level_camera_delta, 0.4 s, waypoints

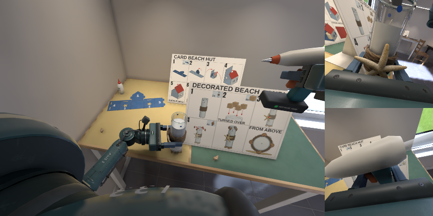R 362 174 307, 17 43 88, 98 0 -19, 55. L 65 464 320, 100 4 5, 5 -1 -100, 71. Base. Camera 566, 0 69 73, 100 0 0

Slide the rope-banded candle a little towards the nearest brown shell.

R500499500500500500498 L489494497500500500492 B500500500
